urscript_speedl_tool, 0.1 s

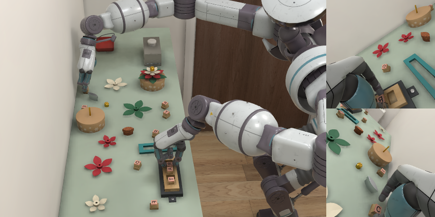R -322 1079 1605, -18 98 2, -9 0 -100, 17, tips 21 32 153, 23 85 155, 9 54 93. L 28 1070 1119, 4 100 -1, 99 -4 14, 8, tips 21 -37 153, 24 -76 155, 9 -55 81. Base. Camera 1920, 0 60 80, 100 -1 0

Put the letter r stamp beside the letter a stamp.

speedl(in_tool([0.005, 0.005, 0.029, 0.00, 0.00, 0.00]), a=5) # right
rq_move(231) # right
set_thumb([-0.002, 0.048, 0.000]) # right
set_index([0.000, -0.030, 0.000]) # right
set_middle([0.000, 0.000, 0.000]) # right
speedl(in_tool([0.000, 0.000, 0.000, 0.00, 0.00, 0.00]), a=5) # left
rq_move(229) # left
set_thumb([-0.001, 0.040, 0.000]) # left
set_index([-0.010, -0.034, -0.003]) # left
set_middle([0.000, 0.000, 0.000]) # left
set_base([0.000, 0.000, 0.00])
